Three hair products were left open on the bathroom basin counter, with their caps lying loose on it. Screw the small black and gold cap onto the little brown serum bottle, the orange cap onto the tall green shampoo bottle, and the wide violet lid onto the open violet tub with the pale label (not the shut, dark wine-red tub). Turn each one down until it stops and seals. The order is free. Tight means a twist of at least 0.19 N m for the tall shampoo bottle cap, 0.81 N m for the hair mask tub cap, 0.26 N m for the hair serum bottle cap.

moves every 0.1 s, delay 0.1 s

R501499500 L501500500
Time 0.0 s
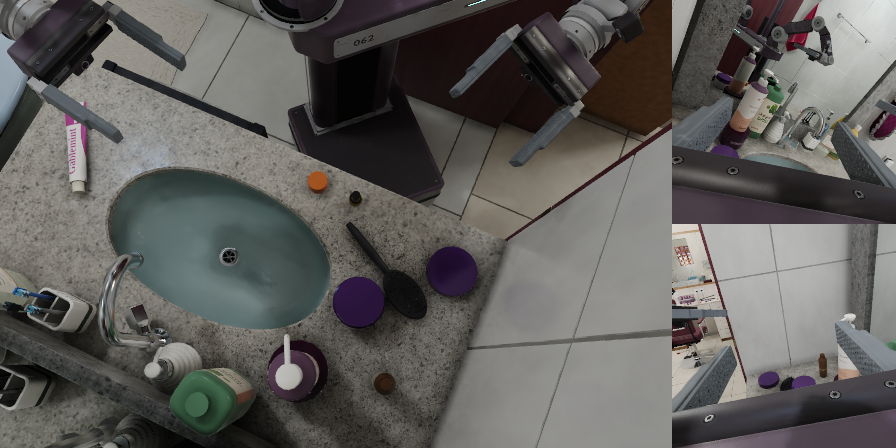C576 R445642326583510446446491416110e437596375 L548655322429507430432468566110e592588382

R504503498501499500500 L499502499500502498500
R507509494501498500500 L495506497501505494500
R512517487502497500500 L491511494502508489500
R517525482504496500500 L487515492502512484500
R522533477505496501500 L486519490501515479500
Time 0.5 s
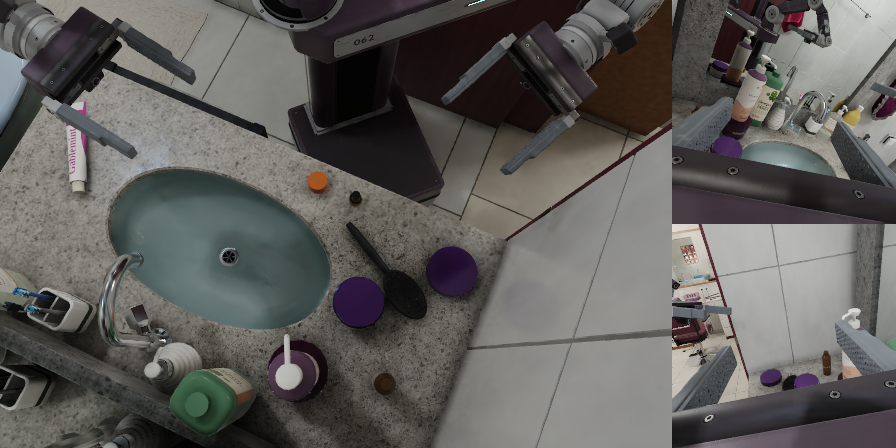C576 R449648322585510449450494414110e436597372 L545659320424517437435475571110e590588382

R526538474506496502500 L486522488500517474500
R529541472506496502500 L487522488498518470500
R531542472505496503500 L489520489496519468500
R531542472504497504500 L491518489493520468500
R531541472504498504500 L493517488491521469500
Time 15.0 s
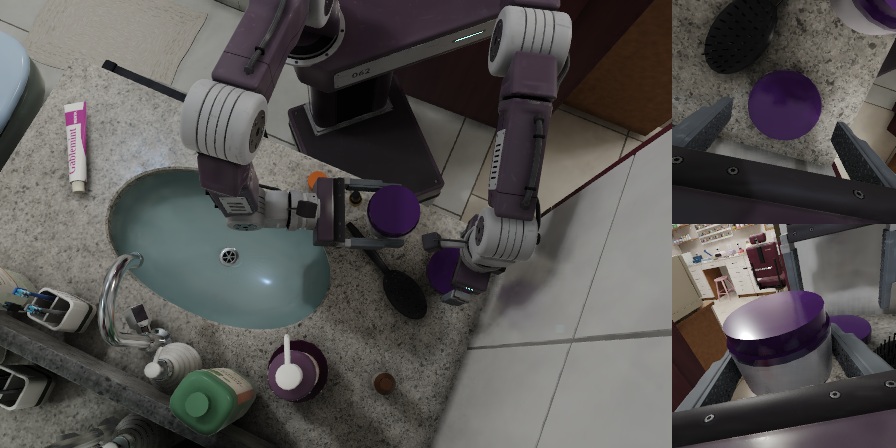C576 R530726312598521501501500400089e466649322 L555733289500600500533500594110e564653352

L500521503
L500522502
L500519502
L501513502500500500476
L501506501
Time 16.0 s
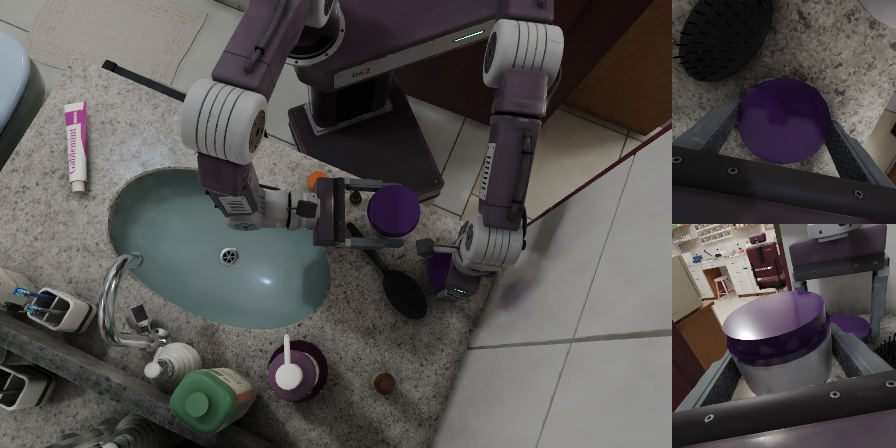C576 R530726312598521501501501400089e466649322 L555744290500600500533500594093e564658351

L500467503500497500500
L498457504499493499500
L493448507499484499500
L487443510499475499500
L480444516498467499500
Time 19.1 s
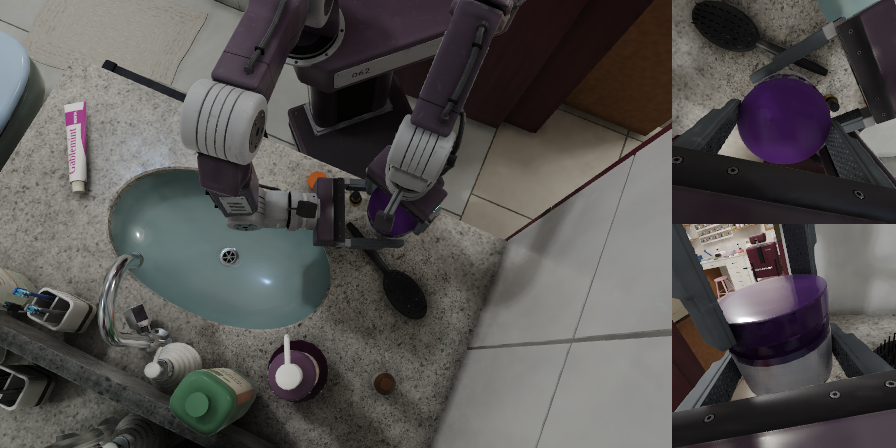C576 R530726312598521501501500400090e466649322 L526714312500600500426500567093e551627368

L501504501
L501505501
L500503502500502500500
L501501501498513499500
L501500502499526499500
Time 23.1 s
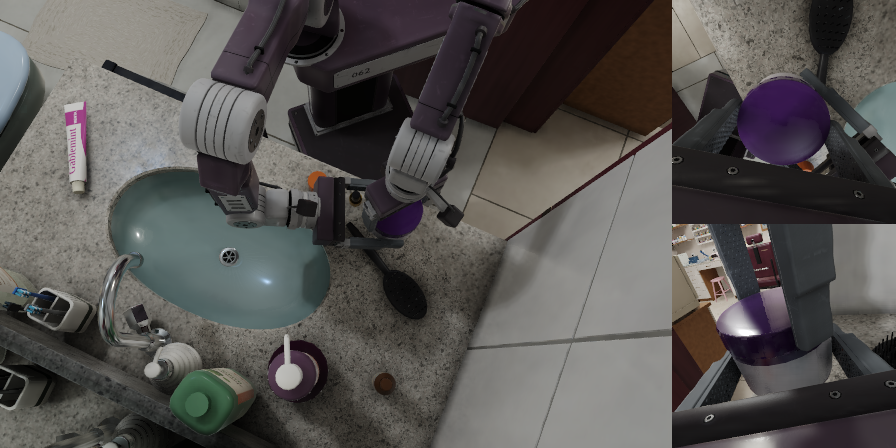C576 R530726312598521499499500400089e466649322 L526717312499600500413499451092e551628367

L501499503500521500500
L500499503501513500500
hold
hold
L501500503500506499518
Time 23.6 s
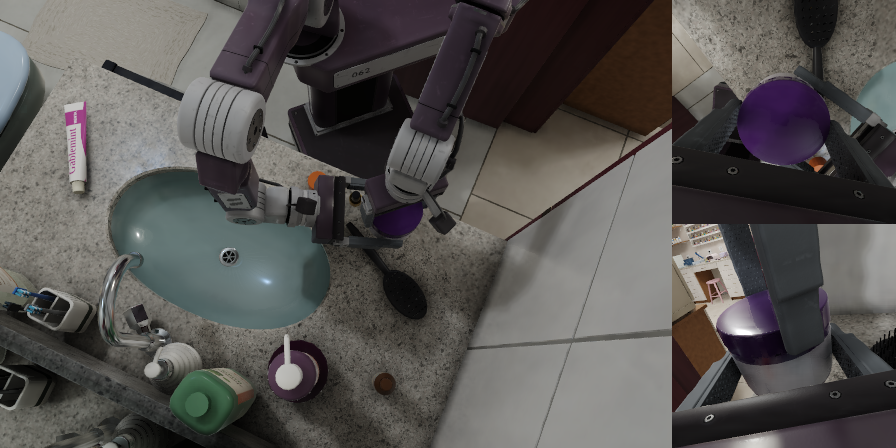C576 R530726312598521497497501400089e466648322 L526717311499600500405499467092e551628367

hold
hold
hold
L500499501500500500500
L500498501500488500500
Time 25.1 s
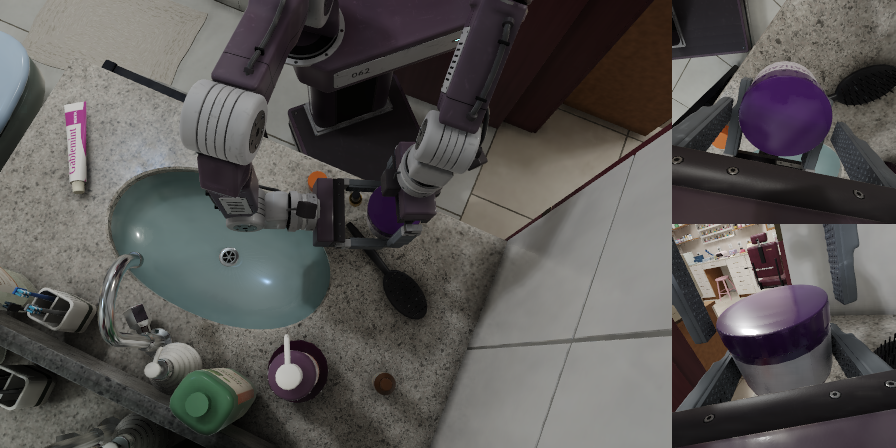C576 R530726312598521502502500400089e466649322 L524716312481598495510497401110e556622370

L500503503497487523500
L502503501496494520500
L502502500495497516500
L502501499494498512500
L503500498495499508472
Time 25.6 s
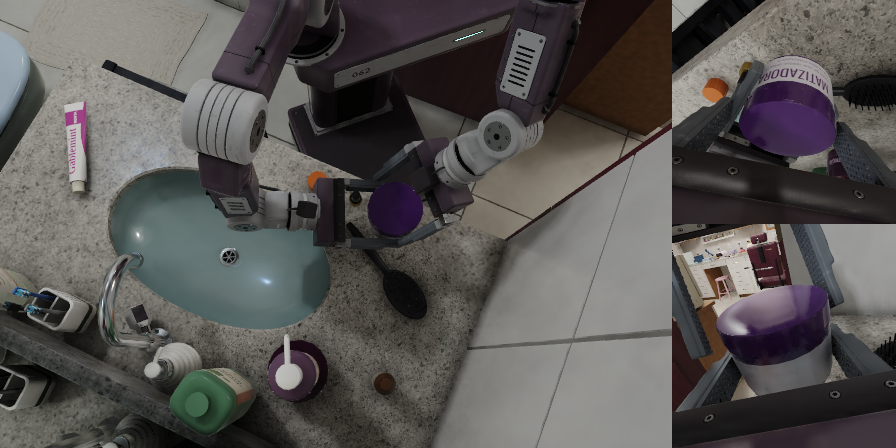C576 R530726312598521502502500400089e466649322 L524718312448584483534502406110e567618371

L502499499497500504500
L501499501
hold
R500498502500500500521
hold
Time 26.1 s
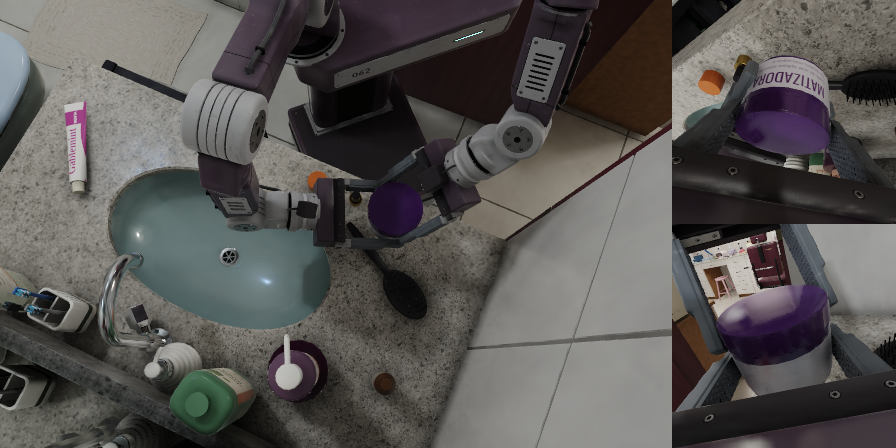C576 R530726312598521501501500400089e466649322 L525719312442579478535500406093e569619370

hold
hold
hold
R501500501
hold
hold
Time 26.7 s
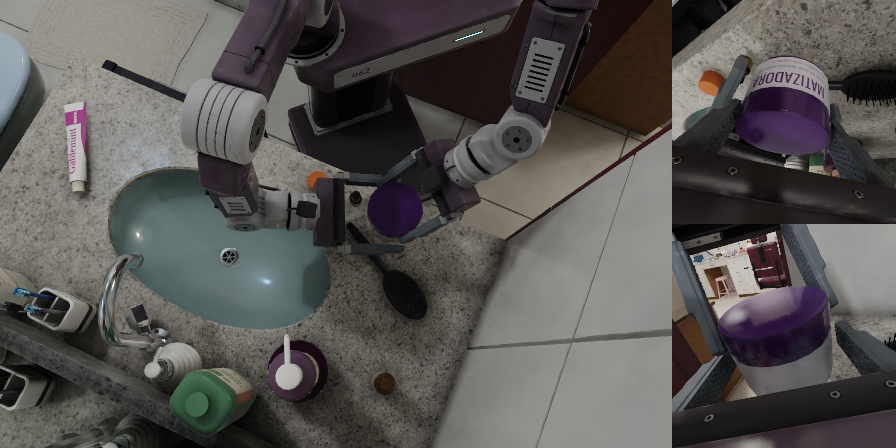C576 R530726312598521501501500400110e466649322 L525719311442579478535500406093e569619370

hold
R492497501
R483495501
R472492501
R463490500499500500500
R456487496497499503500
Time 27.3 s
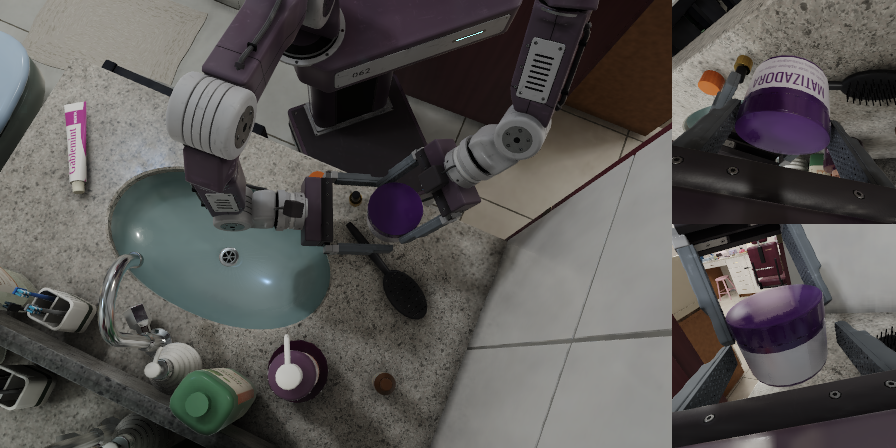C576 R523724312598521501501500400110e461648324 L525719311442579478535500406093e569619370

R457484490494498507500 L501498500500499500500
R477483478487494515500 L503497494500497500500
R500482468479489521500 L505496485500494500500
R514481464474485523500 L508494475500489500500
R517480464472483522500 L509493467499485500500
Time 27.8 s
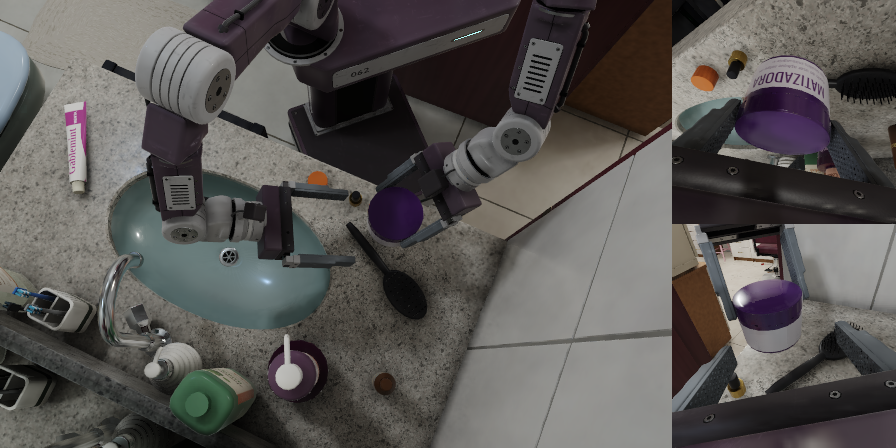C576 R507716303591541504512482402110e460634331 L525718308444579476539500408093e569620370

R515479465471482521500 L505491458499482500500
R514478467471481520500 L500490452499479500500
R515476468471480520500 L494493450499476500500
R516475468471480520500 L489498453499476501500
R516474469472479521500 L484502461499479501500
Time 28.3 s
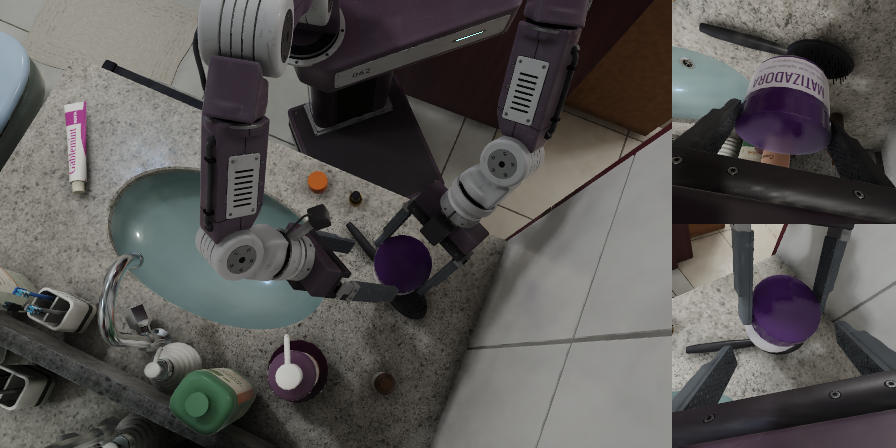C576 R516706283566575500557451434110e479620337 L526715285456580458569500427093e565625365

R516473470472479521500 L482506470499482500500
R516472471473478521500 L482510477499485500500
R516471472474478521500 L483513483499487501500
R515472475476479520500 L486518489498490501500
R514473478478481519500 L490522494498493501500
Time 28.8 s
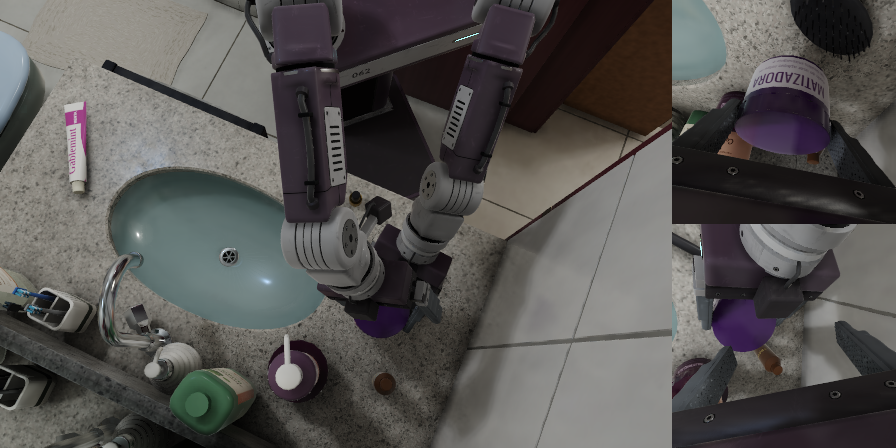C576 R524691266536591478592461490110e492614343 L518721268471580447588500453093e554638359

R512476481481484517500 L494521498
R510479485484486515500 L498518500500499500500
R509482488487489512500 L500514502
R508485491490491510500 L500510502499500500517
R505491496494495506500 L500505502
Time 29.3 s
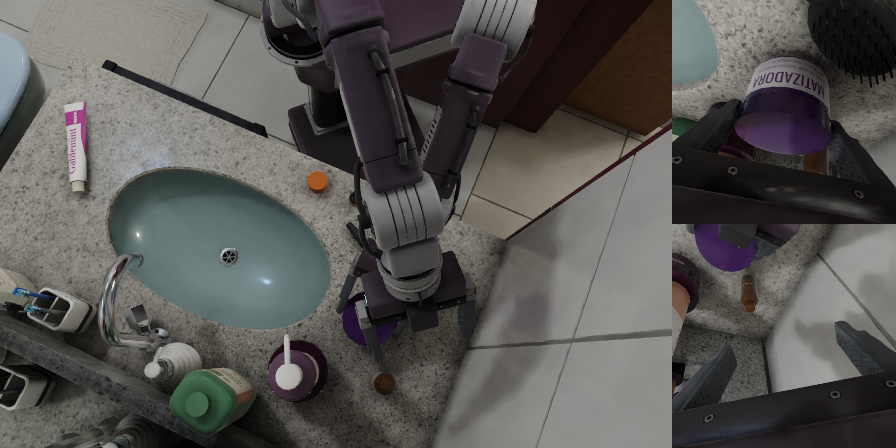C576 R530680255518588456596494527110e499612346 L515732266475579444591500459093e551647357

L501500502500500500500
L501499502
hold
hold
hold
hold
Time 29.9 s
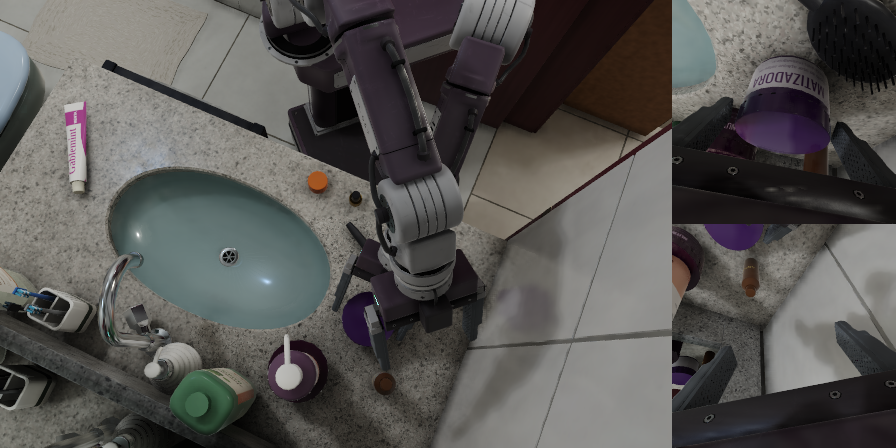C576 R531678254515587453595500531110e500612347 L515734266475579444591500459110e551648357

R492503501500501500484 L502492507
R483507500500503500468 L505484512
R476513498500505500500 L508475519
R475518496500506500463 L511469525502497502495
R482521494500504500500 L515471530509487512500
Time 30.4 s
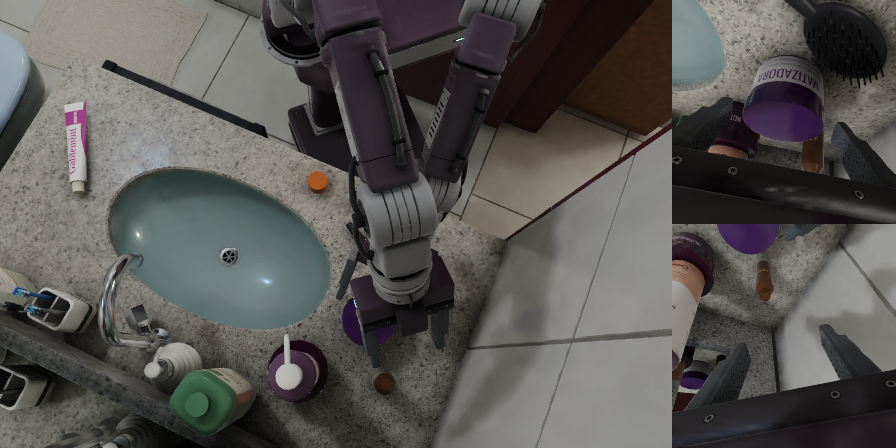C576 R523682253513587452596500526065e498612347 L517726272475579444591501460110e552639360

R491521492499502500500 L518477534517477522490
R498517492 L518485532521471529500
R501512495500501500500 L515491528523468531494
R502505498 L512495525523468532500
L510497523522469532495
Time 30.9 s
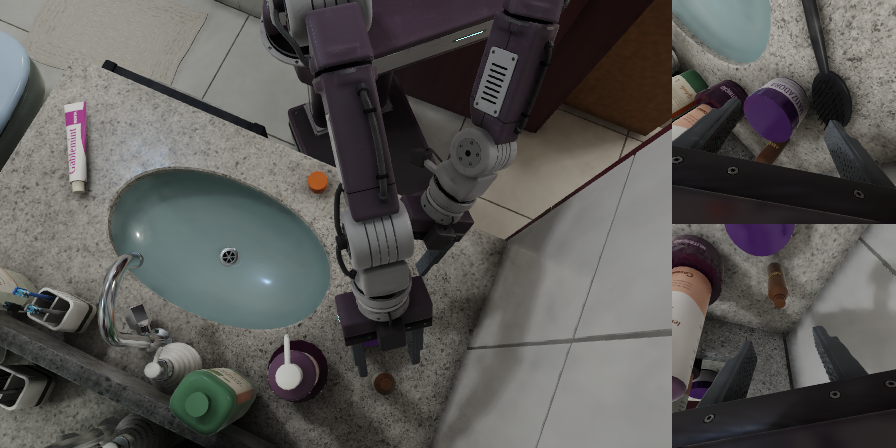C576 R519692249512587452597500523064e497615342 L525717287462581456587548512094e561624367

L510497521522470532500
R500499502 L510496520521471532495
L510496519521472533500
L511496518520473534495
L512495517518474534500
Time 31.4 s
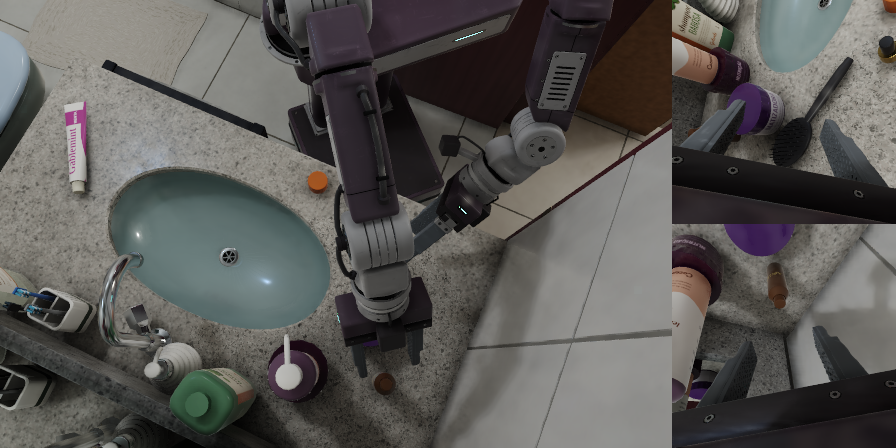C576 R519692249512587452597500523064e497616342 L530715298439567458525566571079e572621368

L513494517516476533495
L515492516515477534500
L517491515513477534496
L519490514510479532500
L520490512508480530500
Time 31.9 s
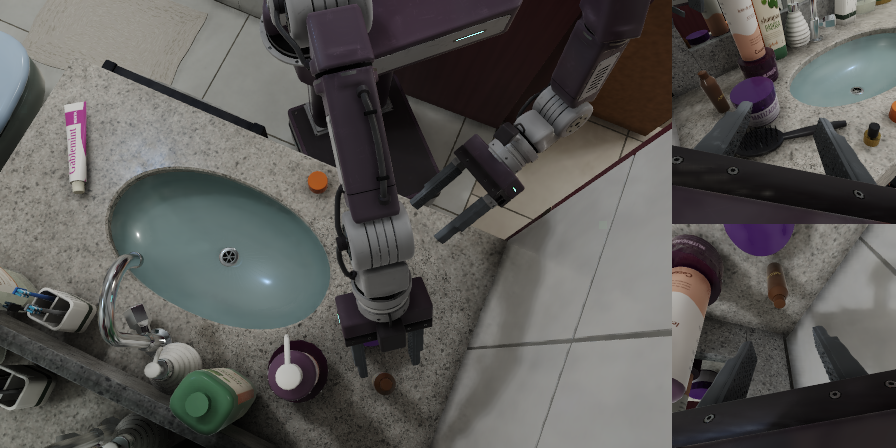C576 R519692249512587452597500523064e497616342 L539711306427537442454536581070e583625366

L518490509505483527500
L514491505503485523500
L507493498502489517500
L499496491501493512500
L494498489500496507500
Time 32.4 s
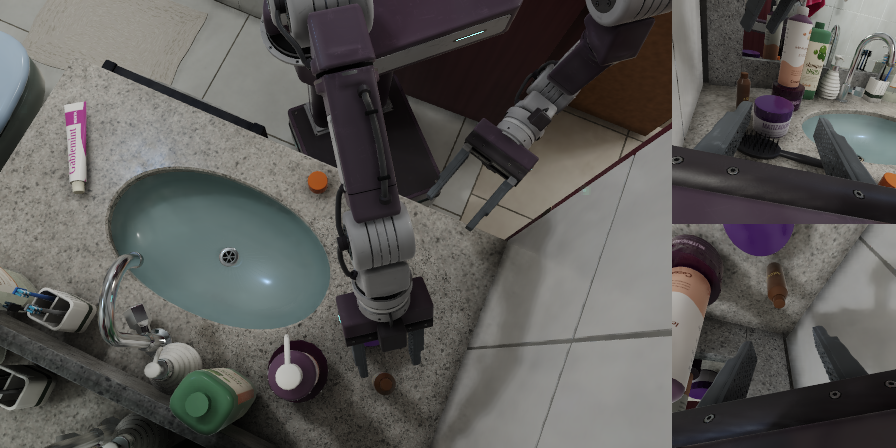C576 R520692249512587452597500523064e497616342 L546707307436513425424503565070e590634361

L492499491499498503500
L495499496
L498499500
L500499501
hold
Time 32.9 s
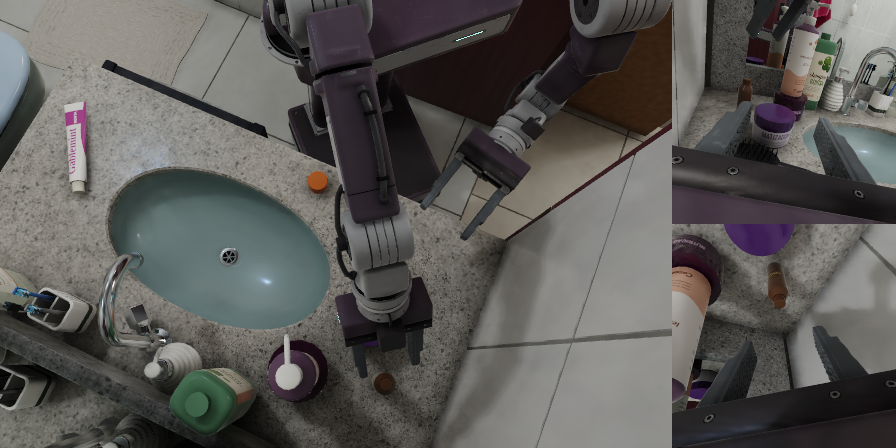C576 R519692249512587452597500523064e497616342 L544707304437510423423500563070e587636358

hold
hold
hold
L500500500
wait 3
R500501501e501504500 L500501502e500502501
R500507501e501510500 L500507502e500508501
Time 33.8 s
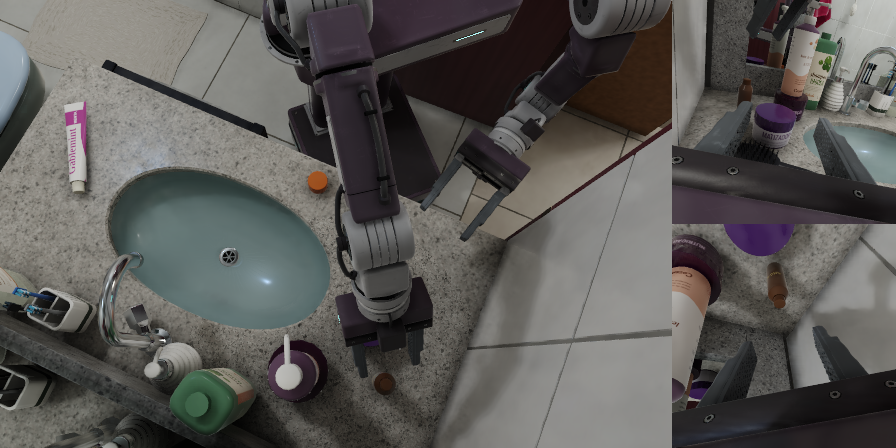C576 R519692249512587452597500523064e497616342 L544707303437510423423500563070e586637358

R500515501e501517500 L500515501e500516500
R500522501e501521499 L500522500e501523499
R500526501e501523498 L500527501e501527497
R500523501e501522499 L500524501e501524498
R500519502e501521500 L501519501e500520501
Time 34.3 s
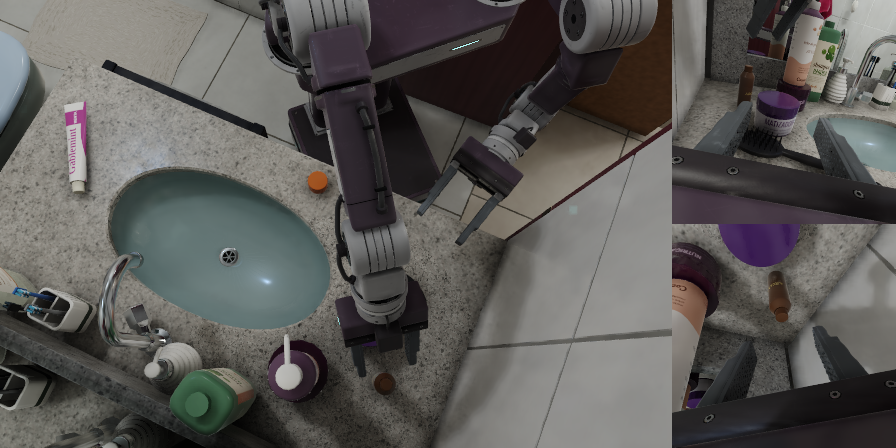C576 R519703248512587452597500523064e497627341 L544719304437510423423500563070e587649358

R500518502e500521500 L500518501e500518501
R500516502e500521500 L500516502e500516502
R500509501e500515501 L500509501e500510503
hold
hold
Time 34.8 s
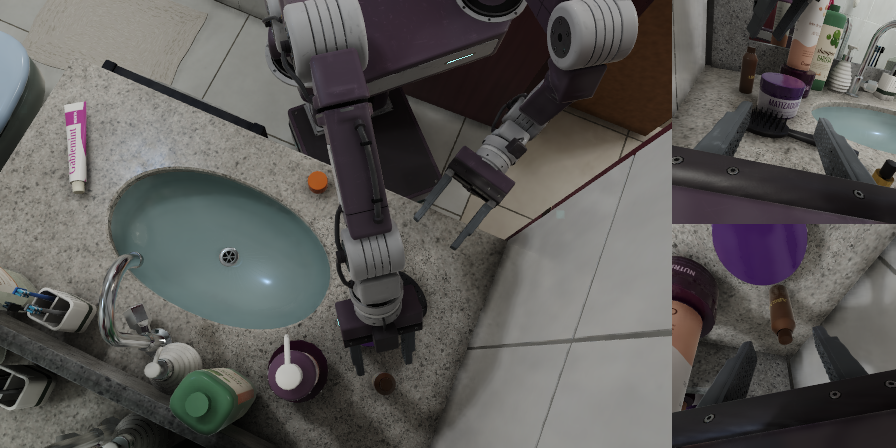C576 R519711249512587452597500523064e497635342 L544726304437510423423500563070e586656358

hold
hold
R501501501
R502506498
R503512494
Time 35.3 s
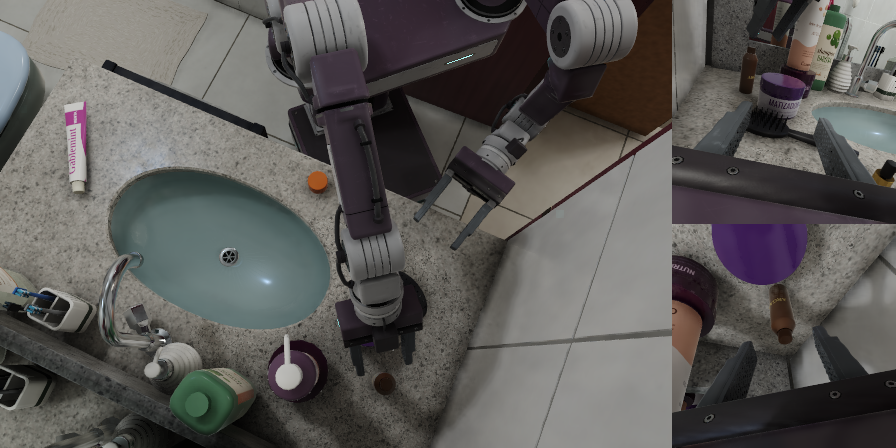C576 R519711249512587452597500523064e497635342 L544726303437510423423500563070e586656358

R504520490
R504525487
R503524487
R503519489
R502514493 L500499502
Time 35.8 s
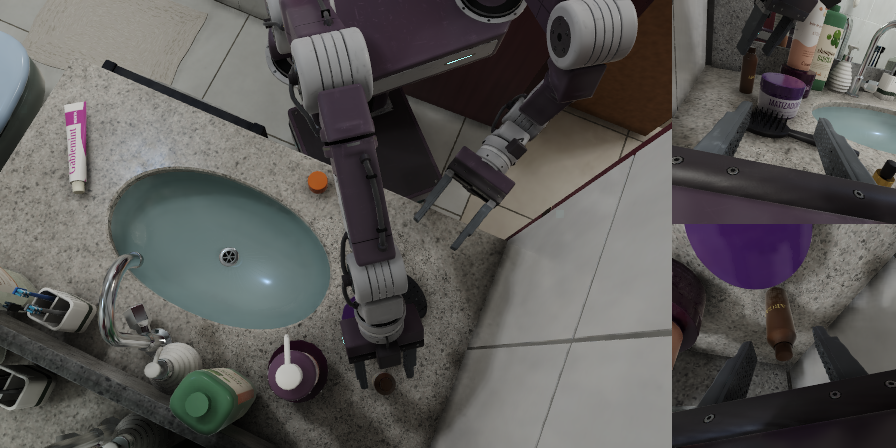C576 R521723242512587452597500523064e499644333 L544726303437510423422500563070e586656359

R501510496
R501504498
hold
hold
R500499502500500500460
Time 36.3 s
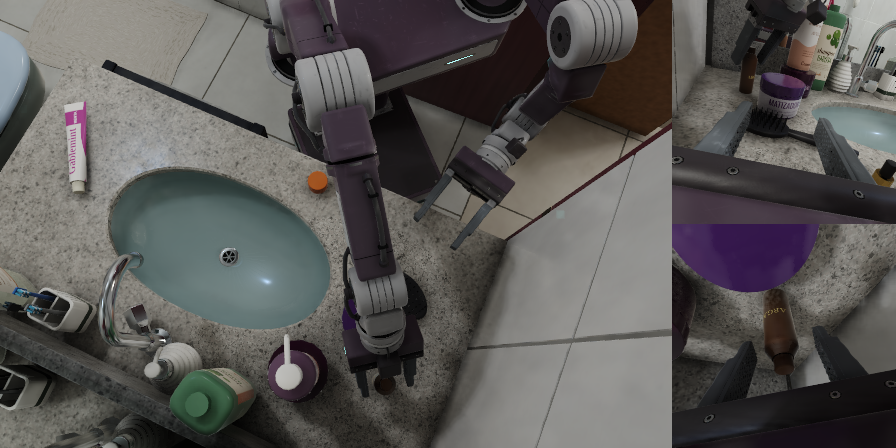C576 R522727240512587452597500523064e500646332 L544726304437510423423500563070e586656359

hold
R500499501
hold
R500498501
R500492501
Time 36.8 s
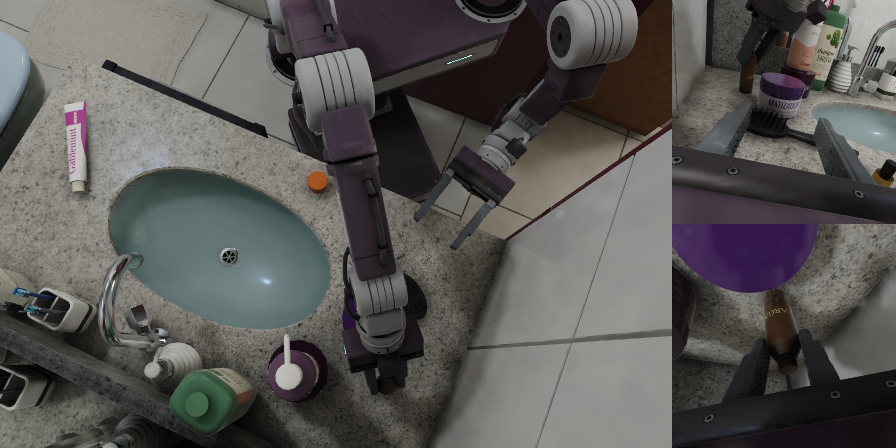C576 R522727240512587452597500523035e500646332 L544726304437510423423500563070e586656359

R500485501
R503477504
R508473509
R517474518
R524479528
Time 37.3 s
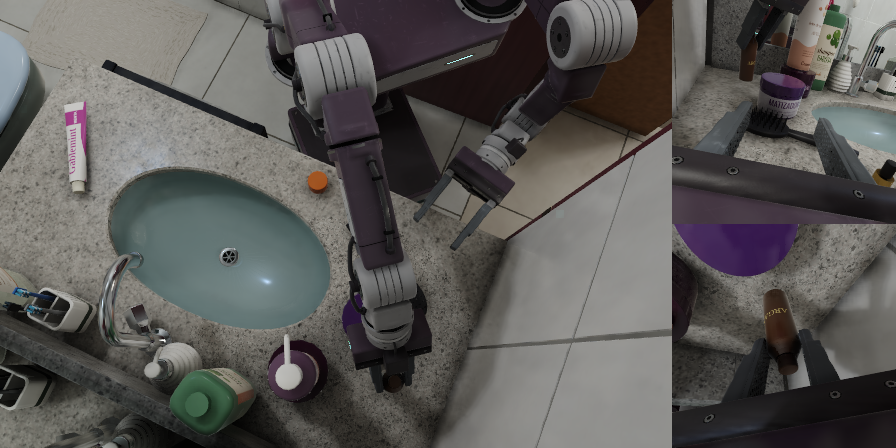C576 R524717242512587452597500523035e500643334 L544726304437510423423500563070e586656359

R527483535
R526488540500501500500
R522493545
R516497547500501500500
R510500547501502500500
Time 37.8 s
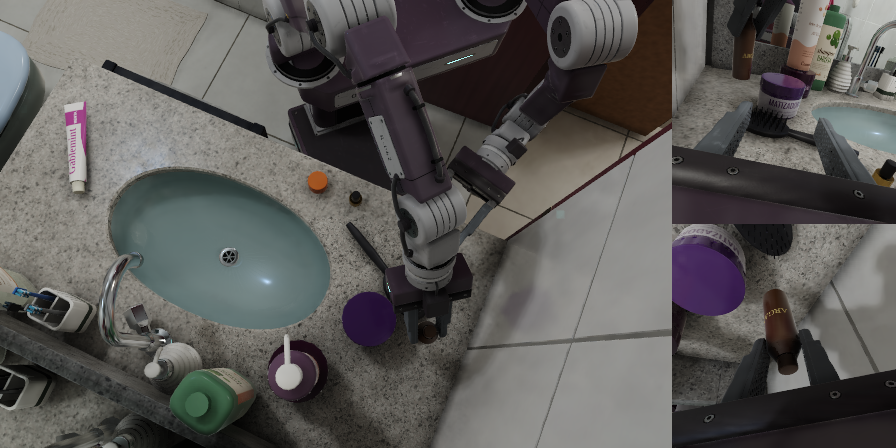C576 R537711262511586450598500522035e504631349 L544726304437510423423500563070e586656358

R506504547
R503507543501501500500
R500509538
R498511533
R497511528501499500500
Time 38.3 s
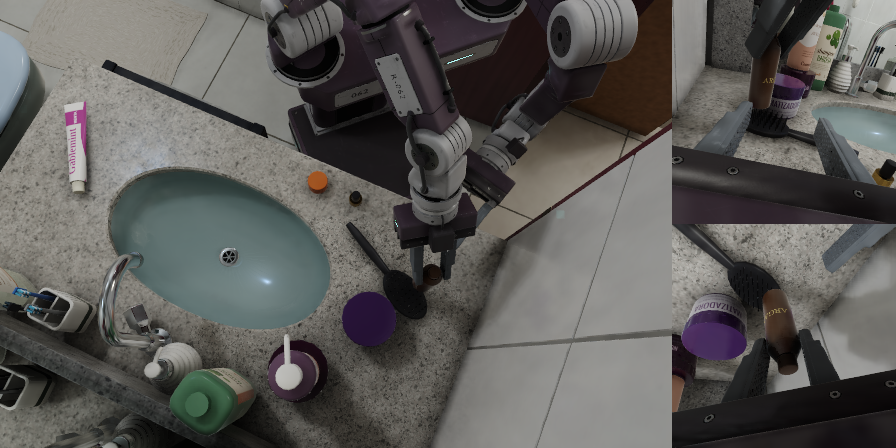C576 R540714285510586450598500520035e502623363 L544726304437510423423500563070e587656358

R497510523501498500500
R498508519500498500500
R498506515500498500500
R499505511
R500502506
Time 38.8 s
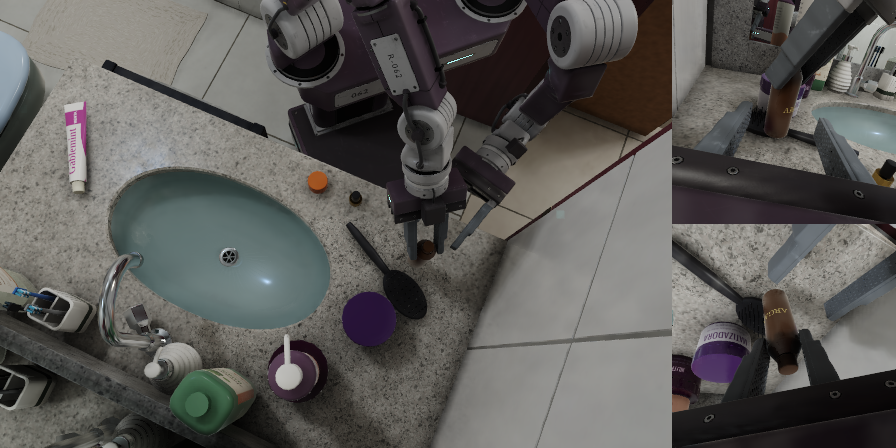C576 R538719295511586451597500523035e500621369 L544726304437510423423500563070e587656358

R500500503
hold
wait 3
R499499500
hold
hold
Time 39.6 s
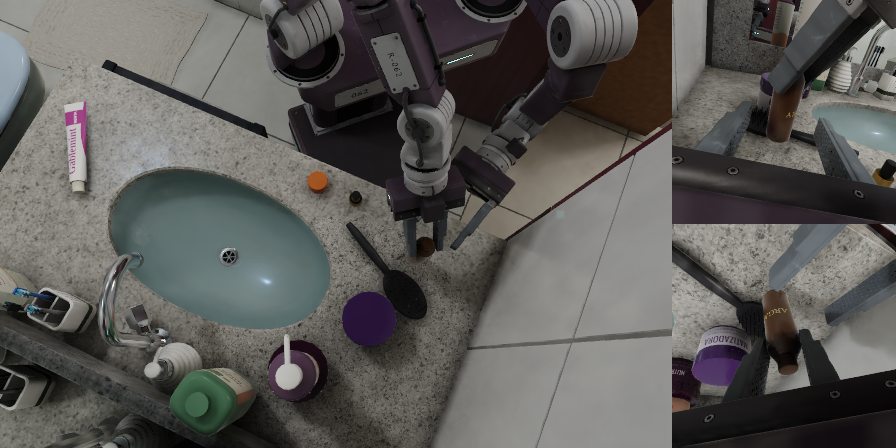C576 R538719295511587451597500523035e500621369 L544726304437510423423500563070e587656358

hold
L496500496
L492500490
L488501485
L486501482
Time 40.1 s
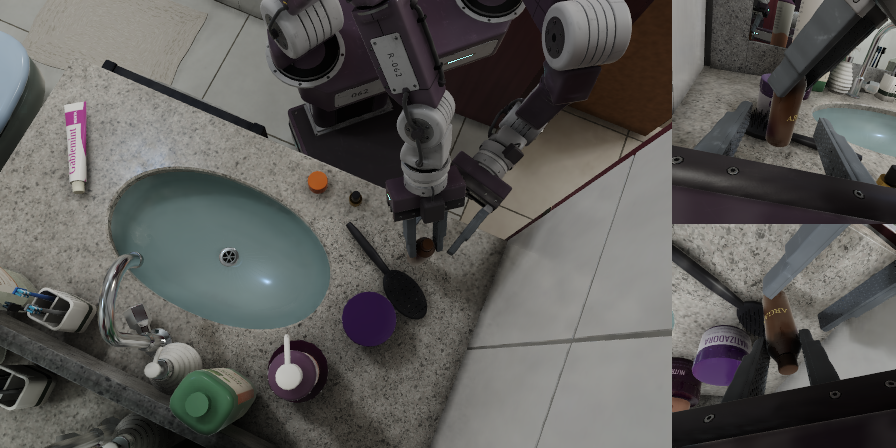C576 R538719295511587451597500523035e500621369 L542726300437510423423500563070e585656358

L486501483
L488501487
L491501490
L493500493500500500460
L497499497500500500460
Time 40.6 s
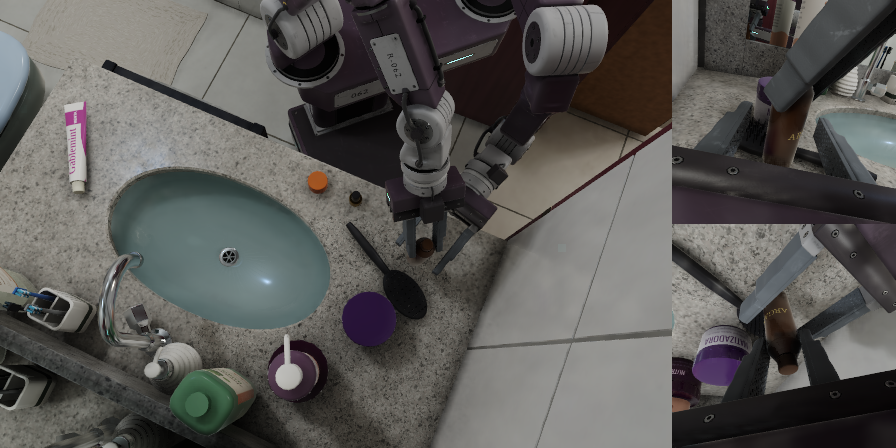C576 R538719295511587451597500523035e500621369 L535728292437510423423500563070e578658356

L499499500500500500460
hold
hold
hold
L500500502500500500460
hold
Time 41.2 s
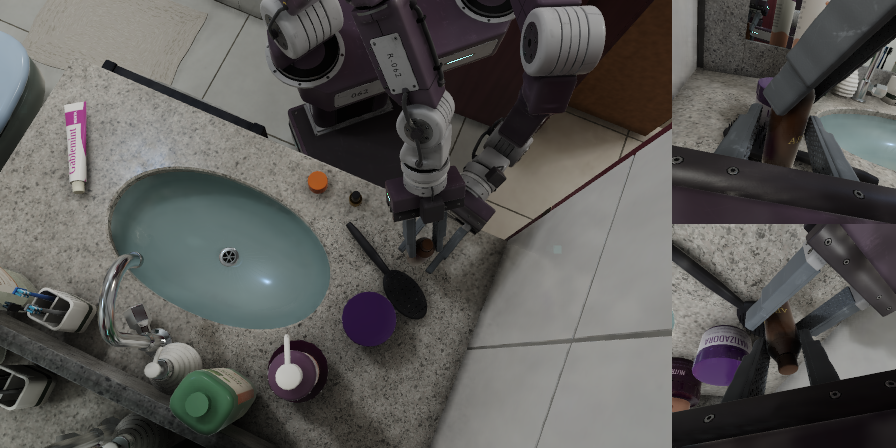C576 R538719295511586451597500523035e500621369 L535727292437510423423500564034e577658356

hold
hold
R499499501500500500529
hold
hold
L500498501
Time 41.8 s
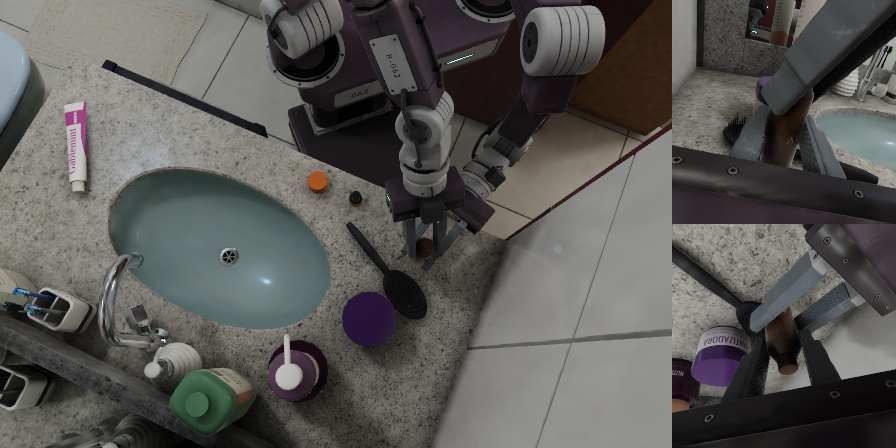C576 R538720295512587451597500523050e500621369 L535728292437510423423500563034e577658356

R500498502
R499491505
R498483510
R496473516
R494466521500498502500
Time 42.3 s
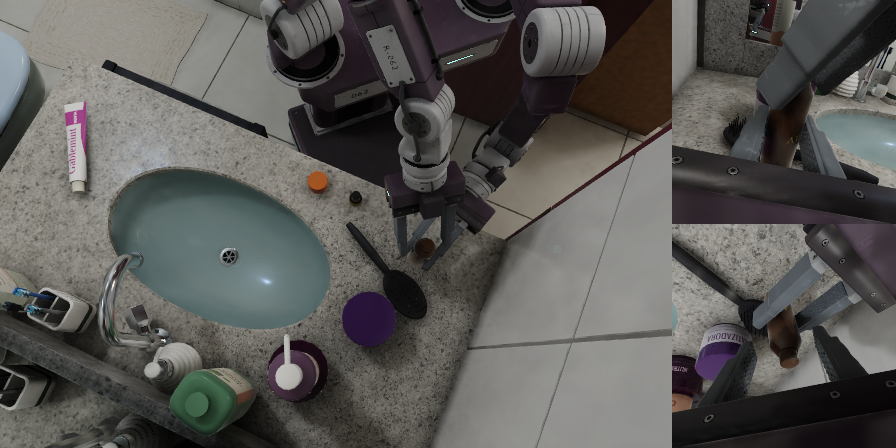C576 R538716297512587451597500523064e498620372 L535728292437510423423500563034e577658356

R491465525501488507500
R488469526502477513500
R486481521502469518500
R485493516503464520497
R485500513504461521500
